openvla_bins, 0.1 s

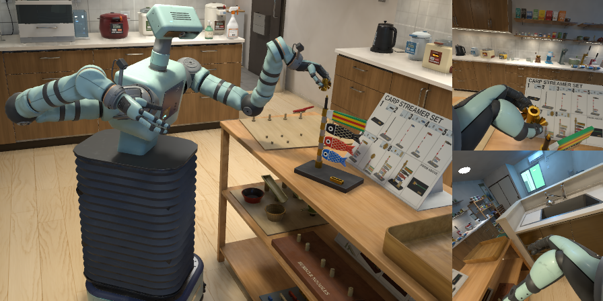R -164 -85 1188, 84 26 48, 28 57 -78, 81, tips 13 -10 103, 18 89 104, 3 90 105. L 346 -236 1630, 52 83 -22, -69 26 -67, 24, tips 13 -19 105, 20 -56 106, 5 -56 106. Base. Camera 732, 3 -92 -39

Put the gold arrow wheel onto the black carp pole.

128 128 128 128 128 128 255 128 128 128 128 128 128 128 128 128 126 126 122 129 128 129 30 128 128 128 128 128 128 128 128 128 128 128 128
